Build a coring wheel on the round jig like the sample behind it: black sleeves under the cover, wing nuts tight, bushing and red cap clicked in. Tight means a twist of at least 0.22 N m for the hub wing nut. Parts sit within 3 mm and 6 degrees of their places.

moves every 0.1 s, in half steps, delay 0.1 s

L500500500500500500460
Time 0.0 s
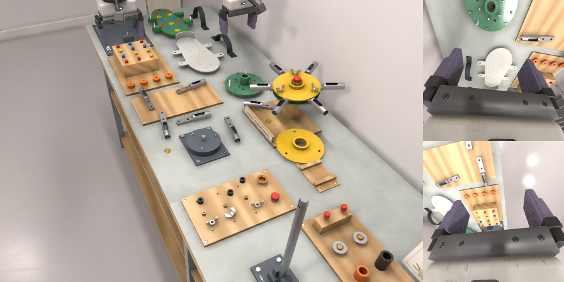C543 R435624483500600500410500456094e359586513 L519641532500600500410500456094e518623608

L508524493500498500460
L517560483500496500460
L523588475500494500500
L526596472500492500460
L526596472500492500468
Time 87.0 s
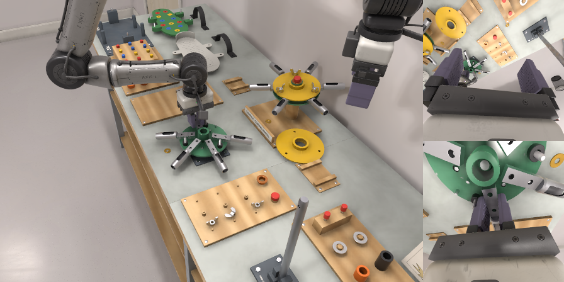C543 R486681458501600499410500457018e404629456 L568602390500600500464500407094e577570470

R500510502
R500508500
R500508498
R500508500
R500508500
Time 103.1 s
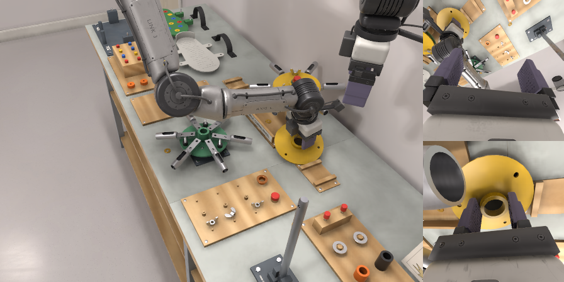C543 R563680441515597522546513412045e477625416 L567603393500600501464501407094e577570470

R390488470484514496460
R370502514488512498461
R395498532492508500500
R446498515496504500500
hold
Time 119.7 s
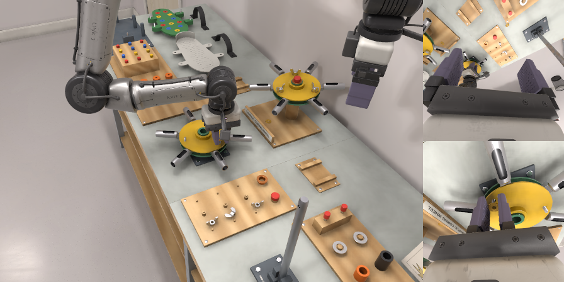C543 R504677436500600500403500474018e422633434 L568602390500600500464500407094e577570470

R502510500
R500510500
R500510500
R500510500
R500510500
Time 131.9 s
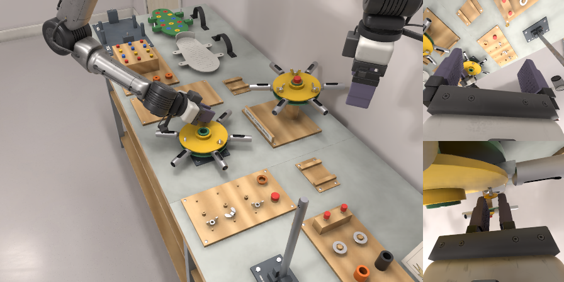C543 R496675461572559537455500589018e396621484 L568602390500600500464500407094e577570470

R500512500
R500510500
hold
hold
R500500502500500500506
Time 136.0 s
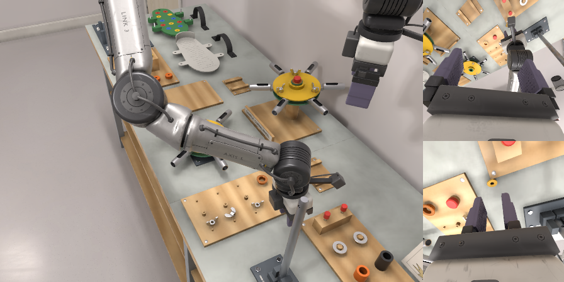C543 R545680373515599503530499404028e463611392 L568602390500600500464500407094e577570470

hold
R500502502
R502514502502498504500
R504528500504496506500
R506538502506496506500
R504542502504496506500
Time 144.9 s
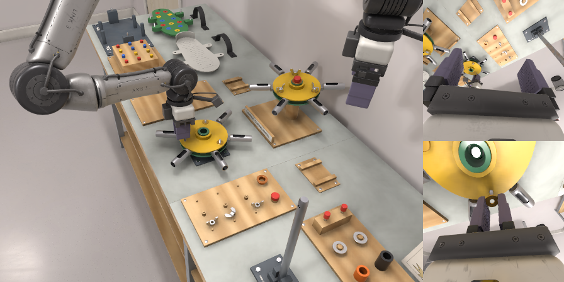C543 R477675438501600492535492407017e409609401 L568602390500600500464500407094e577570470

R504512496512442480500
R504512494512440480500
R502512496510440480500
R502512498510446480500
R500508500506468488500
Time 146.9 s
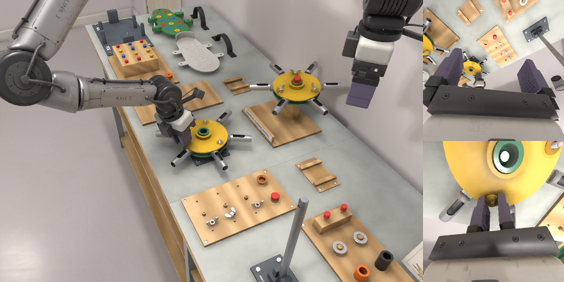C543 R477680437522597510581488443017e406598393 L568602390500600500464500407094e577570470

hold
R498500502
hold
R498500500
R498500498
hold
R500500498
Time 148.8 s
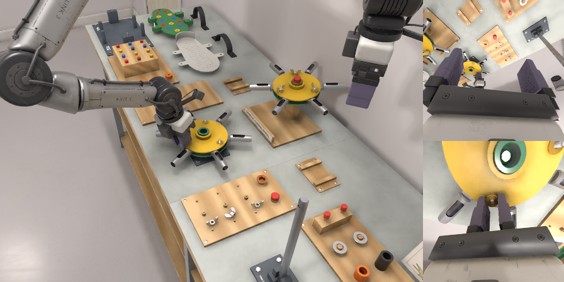C543 R477681437522597510581487443017e406599393 L568602390500600500464500407094e577570470

R506496498500502500500
R520476484498508502500
R535458467498514504500
R561456443498524508500
R581466425498532510500
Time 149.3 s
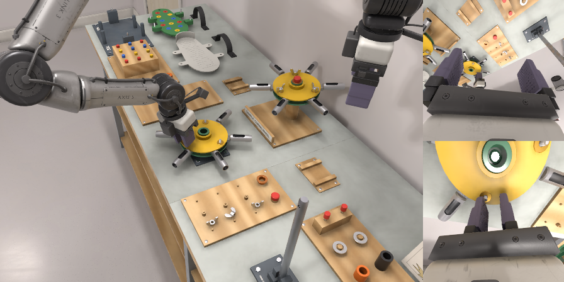C543 R480677434521597508578488439022e407598392 L567602390500600500464500407094e577570470

R593482417498536512500
R595494414498536512500e576520481
R595500414498536512500
R595500412498536512500
R593500415500534512500
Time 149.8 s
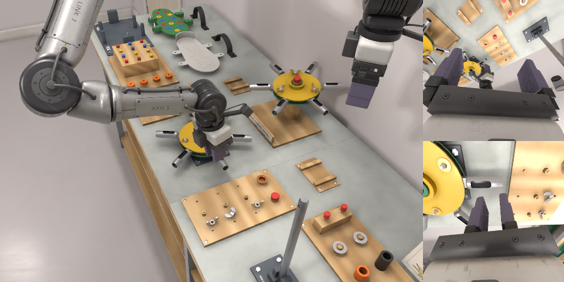C543 R503672413512599502557494418022e424602387 L568602390500600500464500407094e577570470

R593502415500534512500
R591512417500536512500
R583522425500534510500
R555530451500522506500
R526530478500510504500
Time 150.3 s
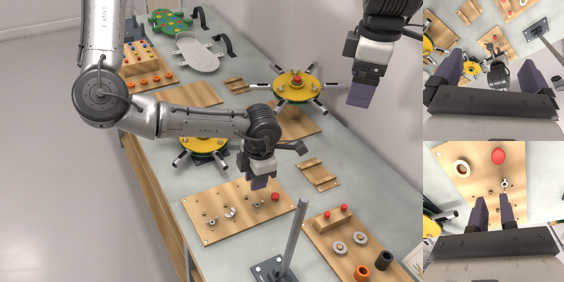C543 R527675392501600501529500404022e448607387 L568602390500600500464500407094e577570470

R504522494
R500508498
hold
hold
R498512500
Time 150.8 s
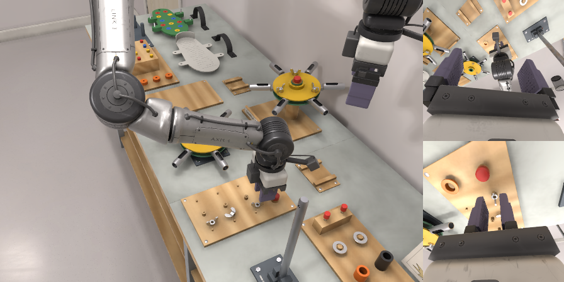C543 R531679388500600501524501403022e453609389 L568602390500600500464500407094e577570470

R498526500498500500500
R500538502
R500542502
R498540500
R498532500
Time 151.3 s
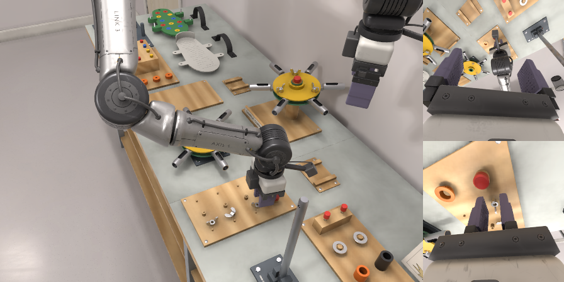C543 R530685389500600500524500403022e454611391 L568602390500600500464500407094e577570470

R500516500
hold
hold
R500500500500502500478
hold
hold
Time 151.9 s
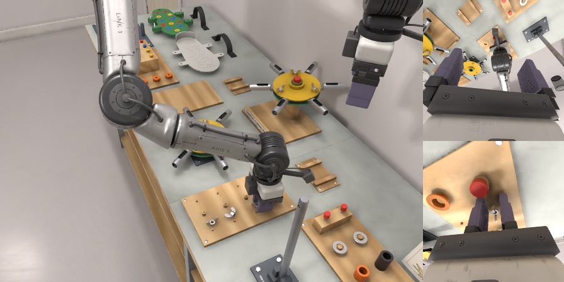C543 R530690388500600500524500403022e455612392 L568602390500600500464500407094e577570470

hold
hold
hold
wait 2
R494480514
R485464532
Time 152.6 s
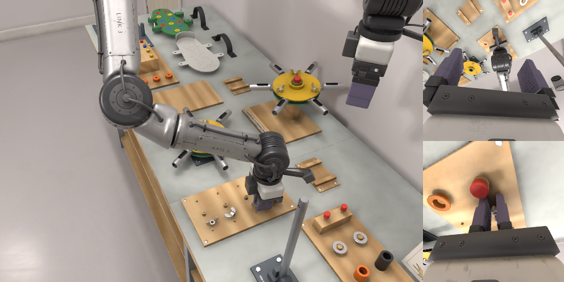C543 R530690389500600500523500403013e455613392 L568602390500600500464500407094e577570470

R469462563
R455470589500498500500e454500499
R450474605e454504505
R450476605e458508511
R452476605
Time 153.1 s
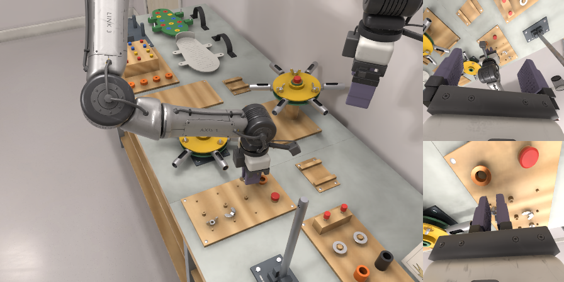C543 R522681406500600499524499403013e445612392 L568602390500600500464500407094e577570470

R450476605
R450476605
R454478597
R467492569
R483508538
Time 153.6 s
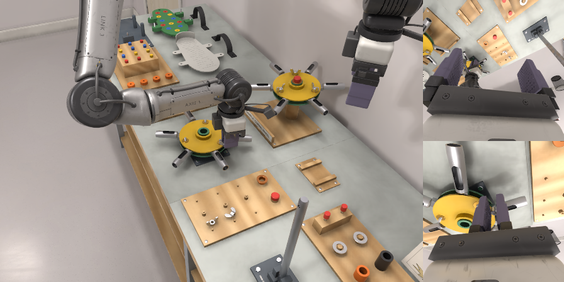C543 R509675433500600499524500403013e437616397 L568602390500600500464500407094e577570470

R494512512
hold
hold
R500500500
hold
R500504500
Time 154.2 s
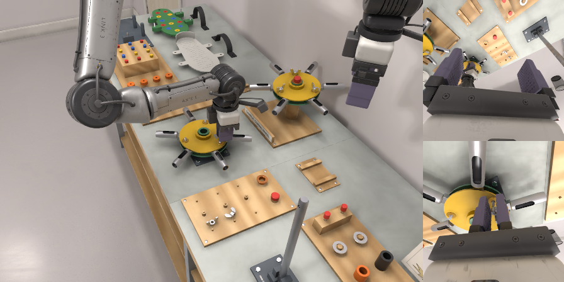C543 R507676438500600500524500403013e436618399 L568602390500600500464500407094e577570470

R498508498
R498510500
R500510500
R500510500
R500514500
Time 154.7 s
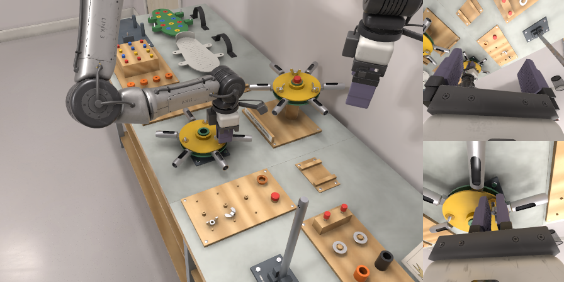C543 R506678437499600500524500403013e436618400 L567602390500600500464500407094e577570470

R500500502500500500500
hold
R500500500
R500500498
hold
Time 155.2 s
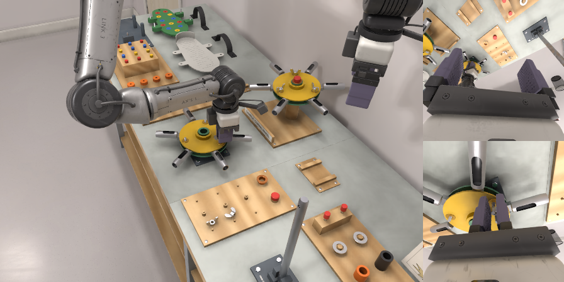C543 R506678438499600500524500403013e436618400 L568602390500600500464500407094e577570470

hold
R500496500
R500492500
hold
hold
hold
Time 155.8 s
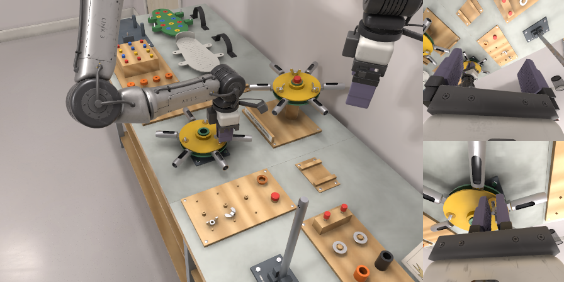C543 R506677437499600500525500403013e436618399 L568602390500600500464500407094e577570470

R500502500
R500504500
R500508500
R500510500
R500510500498500500500
R500510500
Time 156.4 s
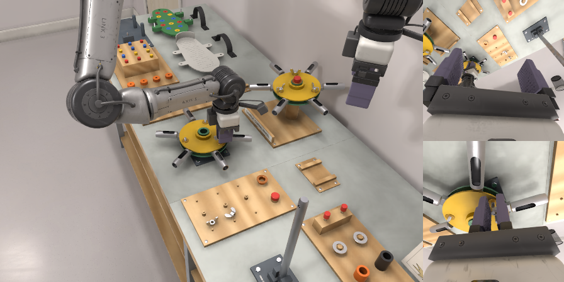C543 R506678437499600500524500403013e436618400 L568602390500600500464500407094e577570470

R500500500500500500500
hold
hold
hold
hold
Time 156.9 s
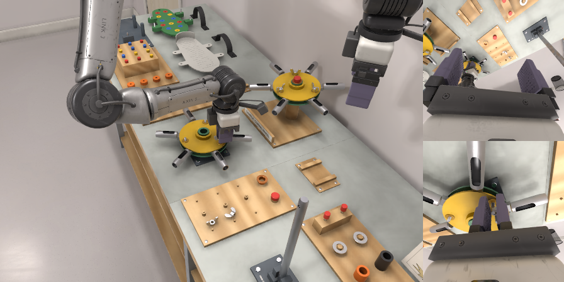C543 R507678437499600499524500403013e436618400 L568602390500600500464500407094e577570470

hold
R498496500
R498494500
R500494500
hold
hold
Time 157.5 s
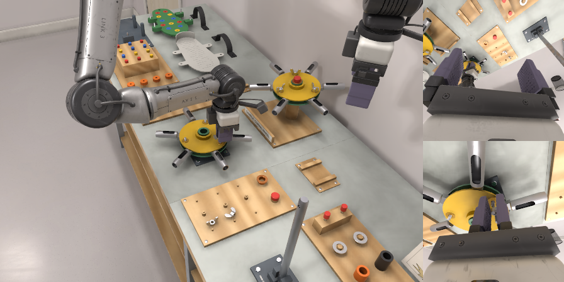C543 R506677437499600499524500403013e436618399 L568602390500600500464500407094e577570470

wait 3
R500502500
R500504500
R500504500498500500500
hold
R500502500
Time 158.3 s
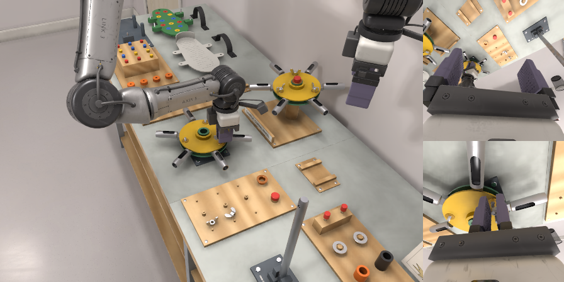C543 R506677437499600499524499403013e436618400 L568602390500600500464500407094e577570470

R500502498
R500502498
R500502500
hold
R500502502
hold
R500502504
R498502504
R498502502
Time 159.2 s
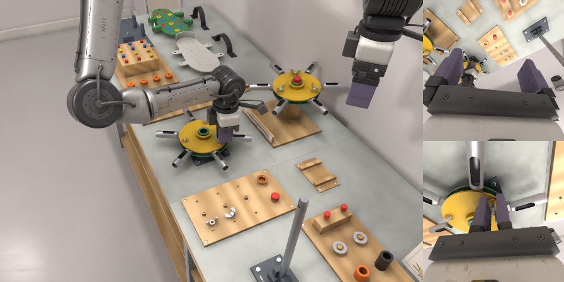C543 R506678437499600498524499403013e436619400 L568602390500600500464500407094e577570470

hold
hold
R498504498
R500504498
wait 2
R502504498
R502504500
R502506500
R500510500
R500512500
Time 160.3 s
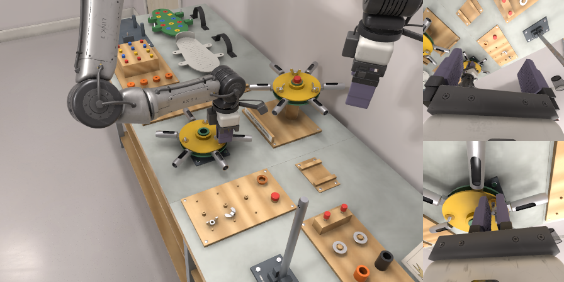C543 R506678437499600499524499403013e436619400 L567602390500600500464500407094e577570470

R502500500500500500500
hold
hold
hold
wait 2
R500496502
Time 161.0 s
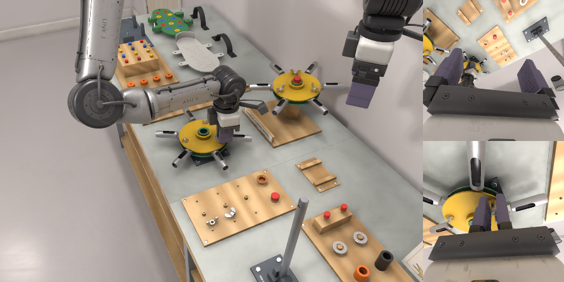C543 R507678437498600499524499403013e436619400 L568602390500600500464500407094e577570470

R500494502
hold
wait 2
R498500498
R498502496
hold
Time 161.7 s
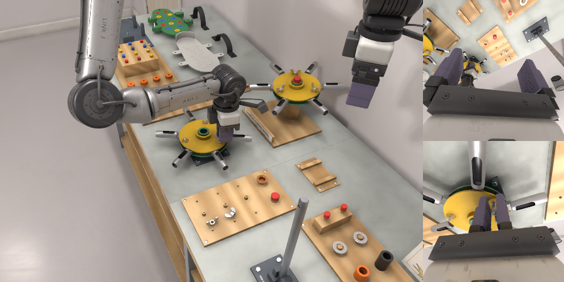C543 R507677438498600499524499403013e436619400 L568602390500600500464500407094e577570470

R500502500
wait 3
R500502500
R500506500
R500506500
R500506500
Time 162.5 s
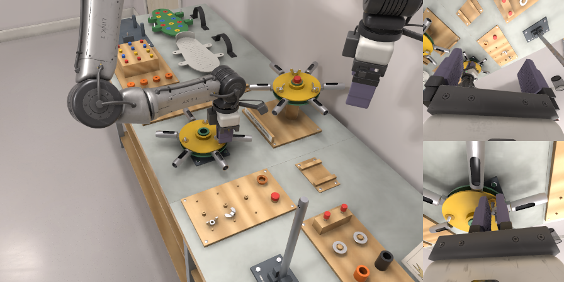C543 R506678437498600499524499403013e436619400 L568602390500600500464500407094e577570470

R500508500
R500506500
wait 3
R500504498
hold
R498506500
R496506500
R498506502
hold
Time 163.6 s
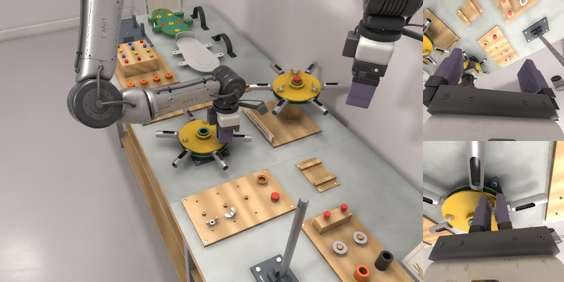C543 R506678437499600499524499403013e436619400 L568602390500600500464500407094e577570470

hold
R500506504
hold
R502506502
hold
R504504502
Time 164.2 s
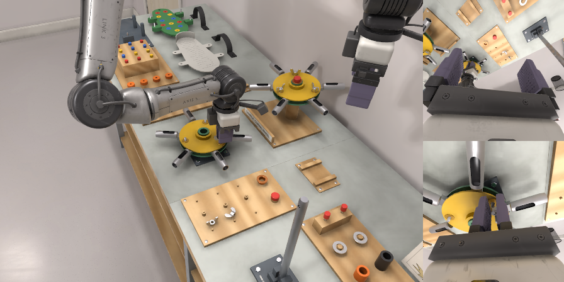C543 R506678437498600498525499403013e436619400 L568602390500600500464500407094e577570470

R504504500
R502506498
hold
R500506496
R498504494
R496506494
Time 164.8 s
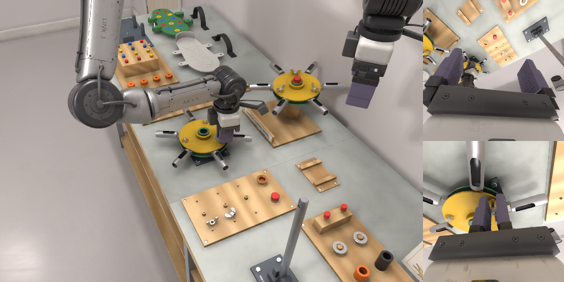C543 R507678437498600499524500403013e436619400 L568602390500600500464500407094e577570470

R494506496
R492506498
R492506500
R492506502500498500500
R492506506
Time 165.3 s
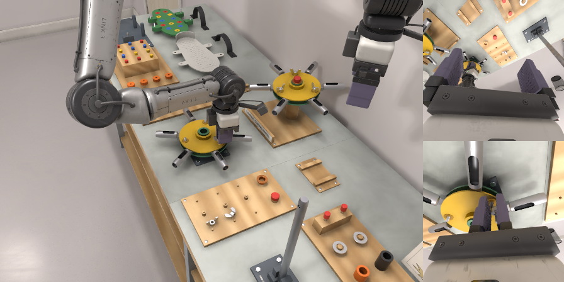C543 R506678437499600499524499403013e435618400 L568602390500600500464500407094e577570470

R494506508
R498506508
R500506508
R502506510
R506506508
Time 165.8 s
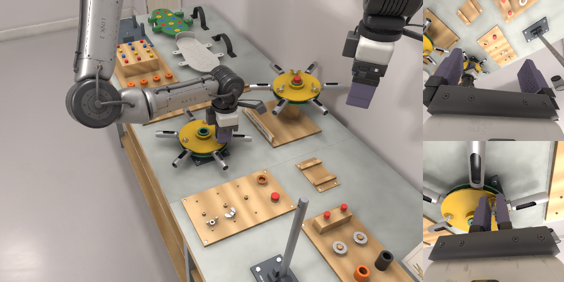C543 R506678437499600498525499403013e435619400 L568602390500600500464500407094e577570470

R506506506
R508506504
R508506502
R510504500
R508504498
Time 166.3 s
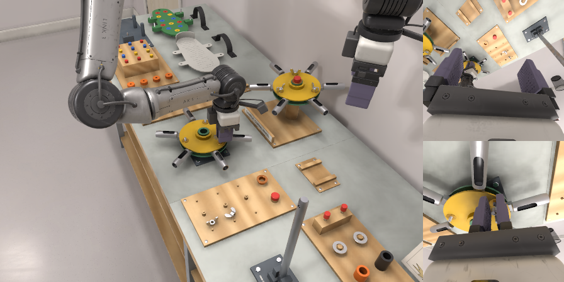C543 R506678438498600499525499403013e437619401 L567602390500600500464500407094e577570470

R506504496
R502502498
R500502498
R500504498
R500504498
